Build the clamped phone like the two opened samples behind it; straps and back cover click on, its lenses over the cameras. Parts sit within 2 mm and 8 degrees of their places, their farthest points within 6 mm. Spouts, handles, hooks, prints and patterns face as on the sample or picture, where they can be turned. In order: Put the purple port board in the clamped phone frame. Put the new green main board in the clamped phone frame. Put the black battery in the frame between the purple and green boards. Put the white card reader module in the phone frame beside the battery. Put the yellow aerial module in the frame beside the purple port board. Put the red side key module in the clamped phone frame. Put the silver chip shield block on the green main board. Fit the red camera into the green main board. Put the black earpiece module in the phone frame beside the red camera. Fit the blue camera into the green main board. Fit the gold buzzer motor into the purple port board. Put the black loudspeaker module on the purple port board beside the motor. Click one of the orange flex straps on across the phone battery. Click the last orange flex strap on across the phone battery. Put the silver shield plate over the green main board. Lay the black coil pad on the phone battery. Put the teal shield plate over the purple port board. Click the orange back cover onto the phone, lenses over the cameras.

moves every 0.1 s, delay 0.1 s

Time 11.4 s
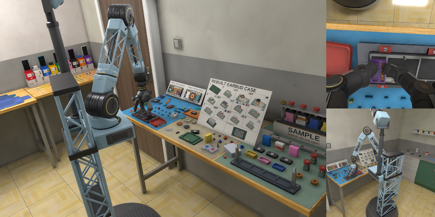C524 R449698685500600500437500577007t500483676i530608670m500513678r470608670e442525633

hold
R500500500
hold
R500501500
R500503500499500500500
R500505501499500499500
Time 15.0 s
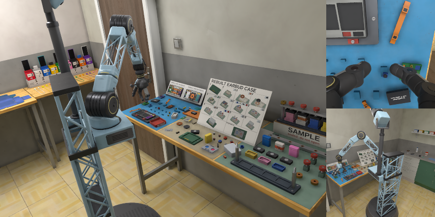C524 R442691738500600498443502582032t500471676i530624657m500526678r470624657e437542655

R495514544502502500500
R496519530
R499517514
R500511504
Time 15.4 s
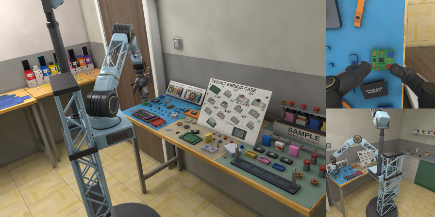C524 R439696757500600499446501584032t500471676i530624657m500527678r470624657e435555667

hold
hold
R501500500
hold
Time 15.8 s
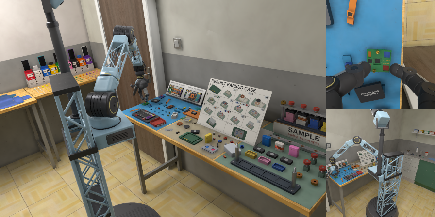C524 R439699758500600500446500584032t500471676i530624657m500527678r470624657e435557668

hold
R500503500
R500507500
R500510499
R500509499
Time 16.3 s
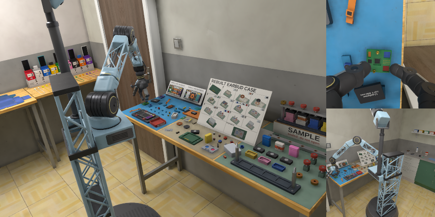C524 R439700758500600500446500584032t500471676i530624657m500527678r470624657e436558668

R500507499
R500505500
hold
R500501500
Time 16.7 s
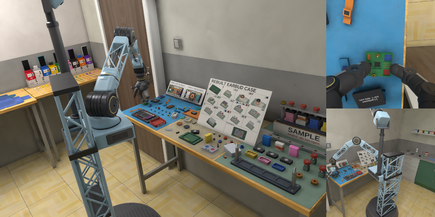C524 R439703758500600500446500584032t500471676i530624657m500527678r470624657e436559670

Rt500502500m500499500
Rt500505500m500495500
hold
Rt500505500m500495500
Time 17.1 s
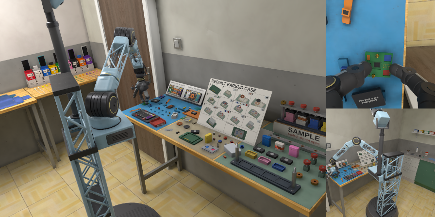C524 R439704758500600500446500584028t500473676i530624657m500524678r470624657e436560670

Rt500505500m500495500
Rt500503499i500499501m500496499r500499501
Rt500504498i500494505m500494497r500494505
Ri500493506r500493506
Ri500492506r500492506
Ri500492506r500492506
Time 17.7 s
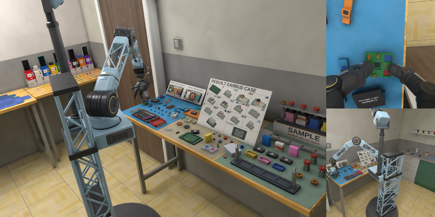C524 R439704758500600500446500584025t500475676i530622659m500523678r470622659e436560670

Ri500492506r500492506
hold
R500498499i500493505r500493505
R500494499
